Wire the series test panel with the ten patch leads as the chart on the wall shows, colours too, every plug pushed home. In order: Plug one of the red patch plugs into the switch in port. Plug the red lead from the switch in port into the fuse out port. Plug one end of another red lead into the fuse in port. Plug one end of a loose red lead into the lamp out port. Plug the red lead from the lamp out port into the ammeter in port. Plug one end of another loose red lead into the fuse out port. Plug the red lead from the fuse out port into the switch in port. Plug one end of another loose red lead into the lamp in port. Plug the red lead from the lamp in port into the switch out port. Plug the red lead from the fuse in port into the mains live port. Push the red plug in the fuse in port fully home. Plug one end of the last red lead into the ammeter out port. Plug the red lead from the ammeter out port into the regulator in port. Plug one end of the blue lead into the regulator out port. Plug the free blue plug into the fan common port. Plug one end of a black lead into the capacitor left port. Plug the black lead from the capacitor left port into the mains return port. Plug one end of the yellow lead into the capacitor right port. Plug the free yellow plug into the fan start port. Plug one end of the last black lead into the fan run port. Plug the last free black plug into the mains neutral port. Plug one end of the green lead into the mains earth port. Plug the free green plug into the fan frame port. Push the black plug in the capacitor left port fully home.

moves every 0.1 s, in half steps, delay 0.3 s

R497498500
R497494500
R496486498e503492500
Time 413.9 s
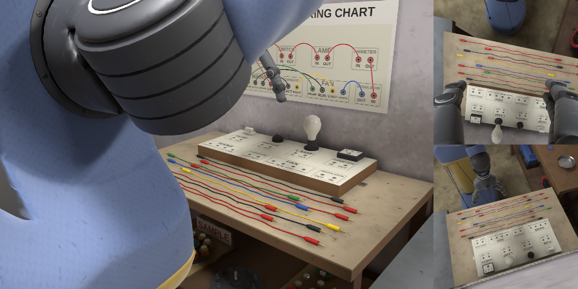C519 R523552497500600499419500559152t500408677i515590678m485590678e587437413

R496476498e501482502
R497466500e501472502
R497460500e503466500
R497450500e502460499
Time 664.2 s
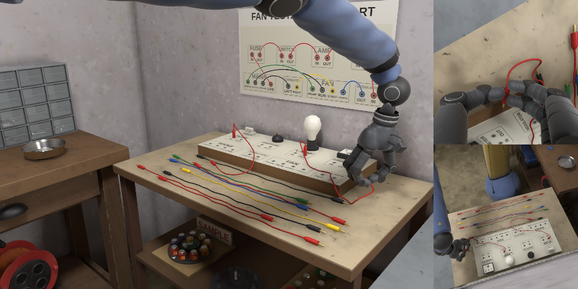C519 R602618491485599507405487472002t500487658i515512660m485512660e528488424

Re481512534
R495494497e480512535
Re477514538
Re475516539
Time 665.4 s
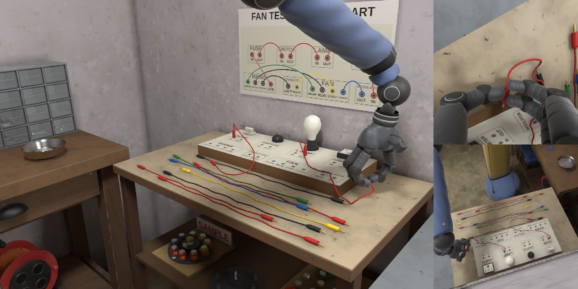C519 R602618491485599507405487472002t500487658i515512660m485512660e523485432

hold
hold
R492488496
R492480496
R493470495
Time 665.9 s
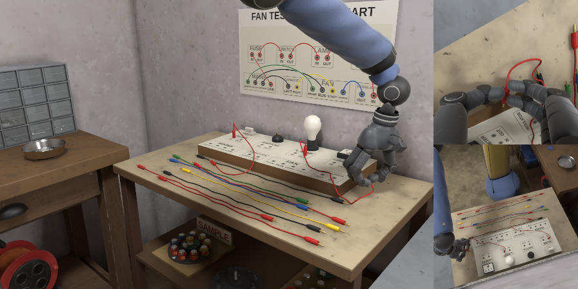C519 R602617491485599507405488472002t500487658i515512660m485512660e523485433

R493464495500504500500
R491454502503520503500
R490446506509536508500
R488454510513550513500
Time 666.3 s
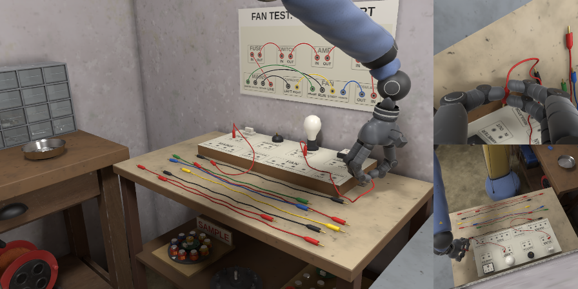C519 R602612491486599508404488473002t500487658i515512660m485512660e525480429

R486466512514558517500
R483476514517562520500
R486482514518564521500
R486486514519562523500
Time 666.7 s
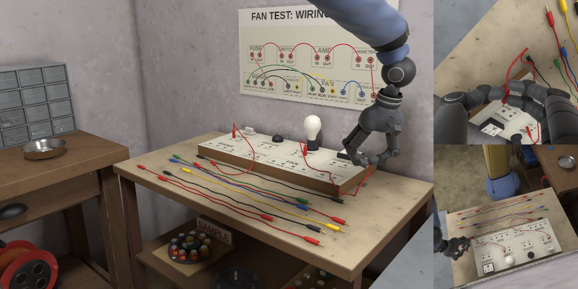C519 R600603494483596521402481507002t500487658i515512660m485512660e530476415

R482488513518562524500
R482490513519562526500
R482492513519560526500
R482494513520560527500
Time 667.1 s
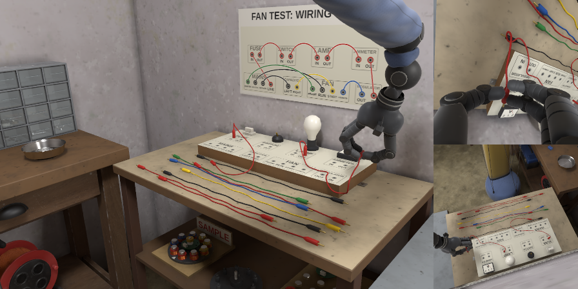C519 R598600498483590541421463548002t500487658i515512660m485512660e532483395

R483494514520558527500
R482496513522558529500e485546432
R482496513523558530500e480548433
R482494513524556532500e475556440
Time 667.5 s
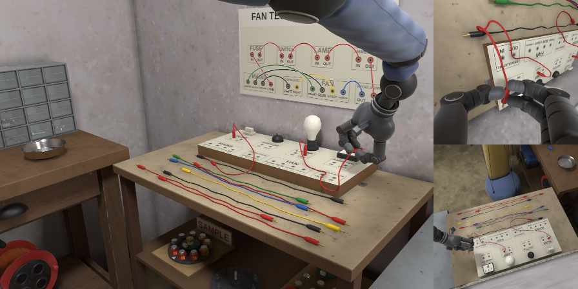C519 R595598502489580558458443571001t500487658i515510659m485512660e530492376

R482496515525556533500e474554444
R483498514527554532500
R482498515527554532500
R481498518528554534500
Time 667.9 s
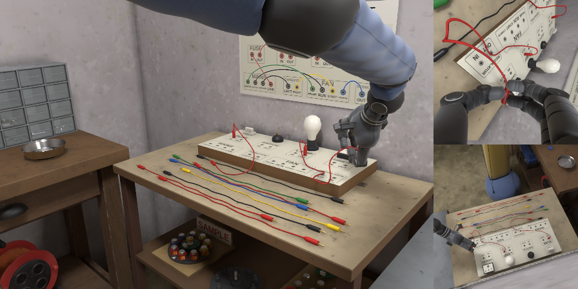C519 R592597505498570571500429570001t500488658i515510659m485512660e527499364

R484498521531552534500
R485498523534552534500
R485500526535552536500
R486500527536550537500
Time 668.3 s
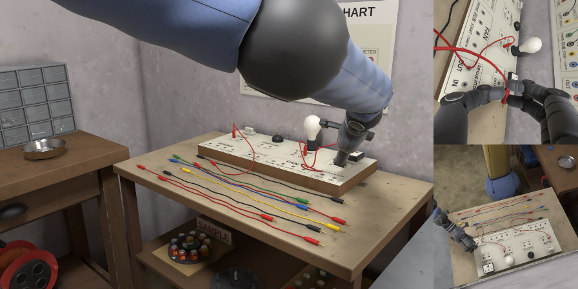C519 R590596510515555582550424542001t500488658i515510659m485512660e520512351

R490500532538548536500e457578510
R493502535541546536500e454584523
R495502541541544536500
R498508544541544536500
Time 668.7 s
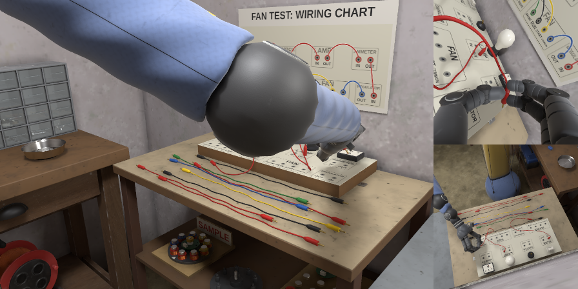C519 R589596515531542585576435504001t500488658i515510659m485512660e513524349

R500514547542542538500
R501522541537534532500
R501526533528524524500
R501528523520516517500e467542551
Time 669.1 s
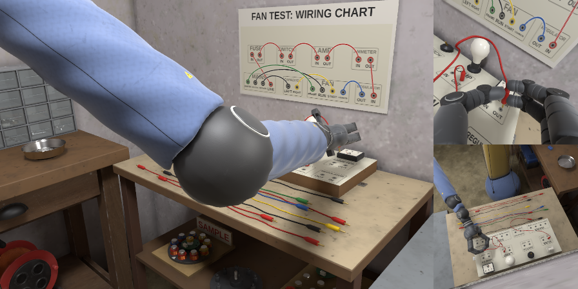C519 R590596526551527582585470457001t500488658i515510659m485512660e499547359

R499528514513510510500e477528538
R498518507t500514491m500487493
R496510501503502500500t500511494i500491496m500489495
R496502501
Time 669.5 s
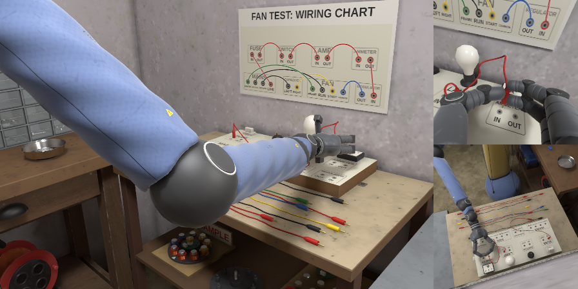C519 R591602531557522579582491443001t500488658i515510659m485512660e492557368

Ri500491495
hold
hold
hold
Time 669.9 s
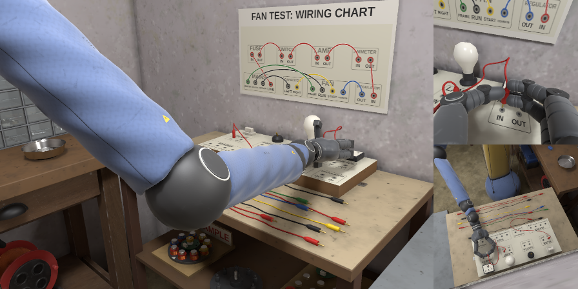C519 R591604532558521579581492442001t500487658i515511660m485512660e491558369

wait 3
R498498501
hold
hold
R499494498
hold
hold
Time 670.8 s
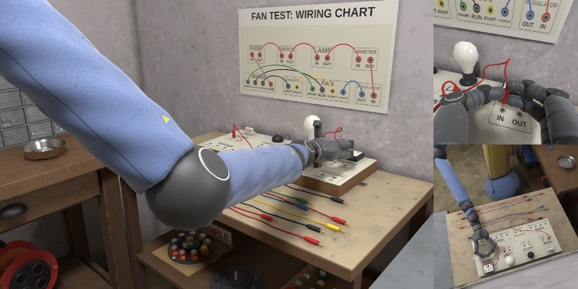C519 R591604532558521579581491442001t500487658i515511660m485512660e490558370

hold
hold
hold
hold
R497496500
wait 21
R495500497502500496500
R493504495504500492500
R495506497504500492500t500512492i500490494m500489494
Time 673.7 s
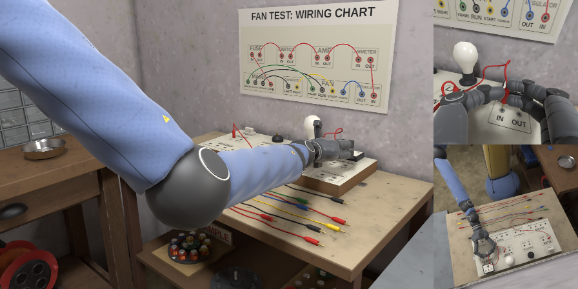C519 R591604532558521579581491442001t500487658i515511660m485512660e491558370

R499506498t500512493
R500506503
R501502504
R501502504
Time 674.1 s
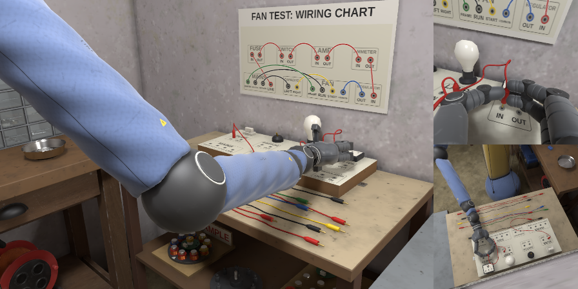C519 R591606531559517579581489442001t500487658i515511660m485512660e489560370

R500502503
R498500501
R497500500
R496500498
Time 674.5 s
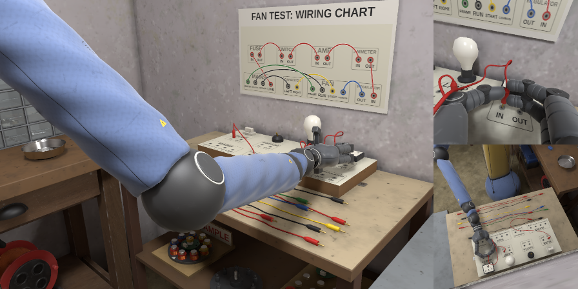C519 R591608532559517579581489442001t500487658i515511660m485512660e489560372

R496500498
R497500500
hold
Rt500513492i500489494m500488494
